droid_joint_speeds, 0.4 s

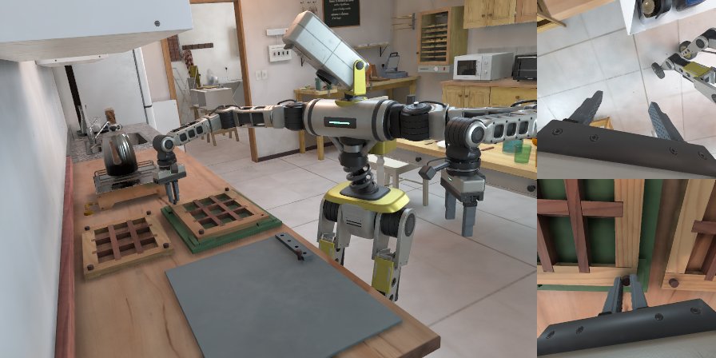R joints 92 76 -100 76 92 -82 -86, 427 -525 60, 0 0 -100, 100 -7 0, 14. L joints 80 102 -74 126 -85 94 -25, 279 417 132, 0 0 -100, -76 -65 0, 80. Torso joints 454. Base. Camera 1136 668 544, -68 -66 -32, -67 73 -10

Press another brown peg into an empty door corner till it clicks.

[-0.05, 0.00, -0.01, 0.00, 0.01, 0.06, 0.00, 1.00, 0.00, -0.01, 0.00, 0.00, 0.00, 0.01, 0.01, 0.27, -0.001, 0.000, 0.000, 0.000]
